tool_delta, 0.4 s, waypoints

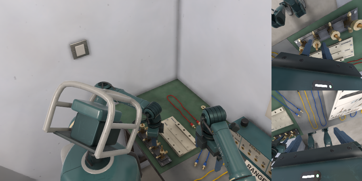R 200 829 594, 0 100 0, 39 0 -92, 110. L 12 1019 835, 1 100 1, 19 -1 98, 33. Base. Camera 1096, -5 64 77, 100 8 0

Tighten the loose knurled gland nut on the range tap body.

L501500500500500396500
